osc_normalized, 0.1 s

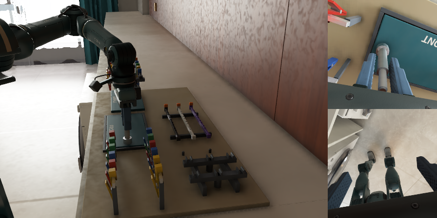R 395 -133 257, 0 0 -100, 0 -100 0, 110. L 283 451 87, 0 0 -100, -78 63 0, 24. Base. Camera 878 -189 481, -54 75 -37, 82 58 -2

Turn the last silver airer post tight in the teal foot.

[0.000, 0.000, 0.000, 0.000, 0.000, 0.000, -1.00, 0.000, 0.000, 0.000, 0.000, 0.001, 0.311, 0.56, 0.000, 0.000, 0.000]
